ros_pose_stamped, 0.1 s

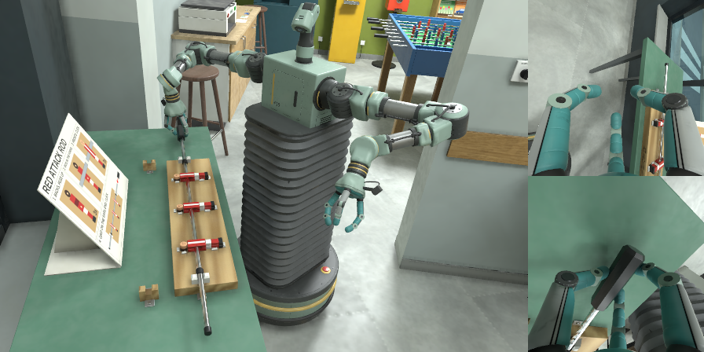R 310 -422 865, -13 7 -99, -85 50 15, 43, tips 0 -19 145, 27 22 150, -26 22 150. L 383 502 963, 68 24 -70, 66 23 72, 49, tips 0 32 147, 29 -16 147, -28 -16 147. Base. Camera 1214 1014 1695, -60 -60 -53, -73 68 6
right_pose: {position: {x: 0.3098, y: -0.4222, z: 0.8652}, orientation: {x: 0.494, y: -0.866, z: -0.064, w: 0.038}}
right_gripper: {position: 0.0428}
right_thumb: {thumb_x: 0.0000, thumb_y: -0.0195, thumb_z: 0.1452}
right_index: {index_x: 0.0265, index_y: 0.0219, index_z: 0.1496}
right_middle: {middle_x: -0.0262, middle_y: 0.0222, middle_z: 0.1496}
left_pose: {position: {x: 0.3826, y: 0.5024, z: 0.9628}, orientation: {x: 0.533, y: 0.751, z: 0.319, w: 0.225}}
left_gripper: {position: 0.0492}
left_thumb: {thumb_x: 0.0000, thumb_y: 0.0325, thumb_z: 0.1469}
left_index: {index_x: 0.0285, index_y: -0.0162, index_z: 0.1469}
left_middle: {middle_x: -0.0283, middle_y: -0.0161, middle_z: 0.1469}
base: {forward: 0.0000, left: 0.0000, turn_left: 0.000}

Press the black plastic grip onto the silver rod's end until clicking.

right_pose: {position: {x: 0.3186, y: -0.4062, z: 0.8651}, orientation: {x: 0.494, y: -0.866, z: -0.065, w: 0.038}}
right_gripper: {position: 0.0280}
right_thumb: {thumb_x: 0.0000, thumb_y: -0.0004, thumb_z: 0.1356}
right_index: {index_x: 0.0176, index_y: 0.0090, index_z: 0.1464}
right_middle: {middle_x: -0.0179, middle_y: 0.0086, middle_z: 0.1463}
left_gripper: {position: 0.0496}
left_thumb: {thumb_x: 0.0000, thumb_y: 0.0327, thumb_z: 0.1469}
left_index: {index_x: 0.0291, index_y: -0.0166, index_z: 0.1466}
left_middle: {middle_x: -0.0289, middle_y: -0.0166, middle_z: 0.1465}
base: {forward: 0.0001, left: 0.0002, turn_left: 0.000}
